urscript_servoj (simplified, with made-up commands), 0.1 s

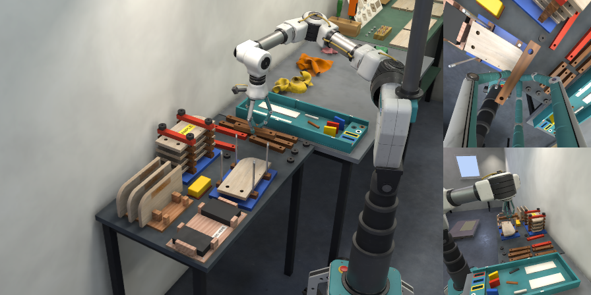R joints 107 42 -101 99 -80 87 -19, 504 -125 217, 0 0 -100, -26 -97 0, 16, tips 0 -22 199, 5 10 196, -6 9 196. Torso joints 361. Base. Camera 250 1748 1437, 17 -80 -57, -98 -20 0
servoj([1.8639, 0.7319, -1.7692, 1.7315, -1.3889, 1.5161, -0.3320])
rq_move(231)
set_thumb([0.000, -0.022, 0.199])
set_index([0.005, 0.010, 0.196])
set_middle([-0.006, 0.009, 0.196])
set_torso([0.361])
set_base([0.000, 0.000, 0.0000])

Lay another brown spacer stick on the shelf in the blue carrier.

servoj([1.8560, 0.7200, -1.7629, 1.7232, -1.3846, 1.5045, -0.3321])
rq_move(253)
set_thumb([0.000, -0.002, 0.193])
set_index([-0.006, -0.003, 0.190])
set_middle([0.005, -0.003, 0.190])
set_base([0.000, 0.000, -0.0001])
